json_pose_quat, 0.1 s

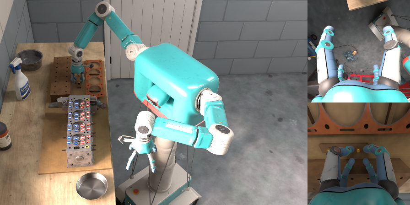R 242 -585 57, 1 1 -100, 98 20 1, 34, tips 0 -24 123, 24 0 123, 0 24 123, -24 0 123. L 460 277 311, 0 0 -100, 0 -100 0, 126, tips 0 73 123, 73 0 123, 0 -73 123, -73 0 123. Base. Camera 1070 910 1441, -52 -52 -68, -75 66 8
{"right": {"position": [0.242, -0.585, 0.057], "rotation": [0.003, 0.632, 0.775, 0.006], "gripper": 0.034, "thumb": [0.000, -0.024, 0.123], "index": [0.024, 0.000, 0.123], "middle": [0.000, 0.024, 0.123], "ring": [-0.024, 0.000, 0.123]}, "left": {"position": [0.460, 0.277, 0.311], "rotation": [0.000, 1.000, 0.001, -0.001], "gripper": 0.126, "thumb": [0.000, 0.073, 0.123], "index": [0.073, 0.000, 0.123], "middle": [0.000, -0.073, 0.123], "ring": [-0.073, 0.000, 0.123]}, "base": [0.000, 0.000, 0.000]}

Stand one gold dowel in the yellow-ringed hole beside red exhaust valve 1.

{"right": {"position": [0.241, -0.583, 0.051], "gripper": 0.026, "thumb": [0.000, -0.020, 0.123], "index": [0.019, 0.000, 0.123], "middle": [0.000, 0.019, 0.123], "ring": [-0.019, 0.000, 0.123]}}
